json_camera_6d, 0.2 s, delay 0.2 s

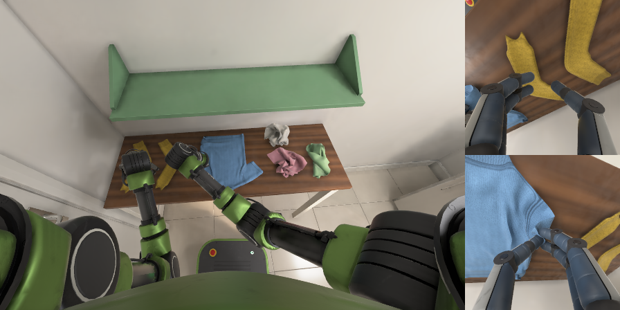R -164 71 826, -19 39 90, -90 29 -32, 0, tips 0 -7 146, 12 4 147, -12 3 147. L -374 52 789, -2 29 96, -81 -56 15, 26, tips 0 22 145, 12 -21 146, -12 -21 146. Base. Camera 1612, 0 -52 -85
{"right": {"position": [-0.164, 0.071, 0.826], "rotation": [0.384, 0.873, -0.300, -0.904, 0.289, -0.316], "gripper": 0.000, "thumb": [0.000, -0.007, 0.146], "index": [0.012, 0.004, 0.147], "middle": [-0.012, 0.003, 0.147]}, "left": {"position": [-0.374, 0.052, 0.789], "rotation": [-0.580, 0.777, -0.243, -0.814, -0.561, 0.150], "gripper": 0.026, "thumb": [0.000, 0.022, 0.145], "index": [0.012, -0.021, 0.146], "middle": [-0.012, -0.021, 0.146]}, "base": [0.000, 0.000, 0.000]}

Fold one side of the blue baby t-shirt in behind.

{"right": {"position": [-0.165, 0.068, 0.820], "rotation": [0.389, 0.881, -0.271, -0.899, 0.298, -0.320], "gripper": 0.001, "thumb": [0.000, 0.018, 0.132], "index": [0.012, -0.016, 0.136], "middle": [-0.012, -0.017, 0.136]}, "left": {"position": [-0.374, 0.052, 0.789], "rotation": [-0.580, 0.777, -0.243, -0.814, -0.561, 0.150], "gripper": 0.026, "thumb": [0.000, 0.022, 0.145], "index": [0.012, -0.021, 0.146], "middle": [-0.012, -0.022, 0.146]}, "base": [0.000, 0.000, 0.000]}
